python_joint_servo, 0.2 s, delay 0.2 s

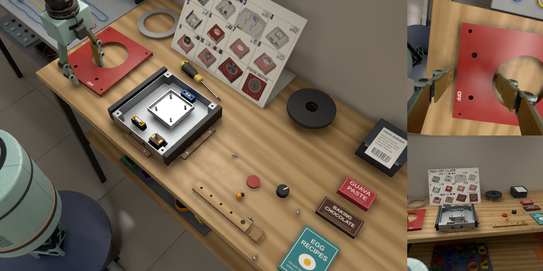R joints 40 24 144 0 13 95, 375 -288 31, 0 0 -100, 70 -71 0, 98. Torso joints 75. Base. Camera -534 -585 947, 54 -6 -84, -12 -99 0
arm.servo_j([0.696, 0.420, 2.505, 0.003, 0.220, 1.661])
arm.gripper.move(0.098)
torso.move(0.075)
base.move(0.000, 0.000, 0.000)

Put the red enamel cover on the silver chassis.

arm.servo_j([0.696, 0.420, 2.505, 0.000, 0.219, 1.663])
arm.gripper.move(0.074)
